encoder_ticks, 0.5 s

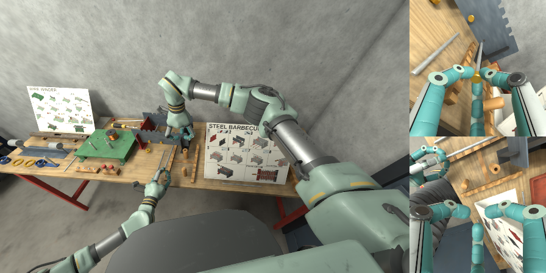R joints 87 7 -86 74 -132 114 -84, 550 16 1070, 1 0 -100, 40 -92 0, 24, tips 0 -20 132, 17 10 133, -17 10 132. L joints 13 36 -62 101 102 47 90, 507 132 883, 95 -28 -14, 13 -4 99, 10, tips 0 11 145, 12 -7 145, -12 -8 145. Torso joints 486. Base. Camera 107 -12 1522, 68 -12 -72, -16 -99 0
3040,2124,1075,2889,549,3341,1092,24,0,-20,132,17,10,133,-17,10,132,2195,2457,1343,3199,3210,2584,3068,10,0,11,145,12,-7,145,-12,-8,145,486,0,0,2048

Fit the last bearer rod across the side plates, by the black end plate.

3041,2124,1075,2888,549,3341,1091,24,0,-20,132,18,10,132,-18,11,132,2164,2475,1347,3231,3187,2599,3066,18,0,-9,133,-19,8,122,20,6,120,486,0,0,2048
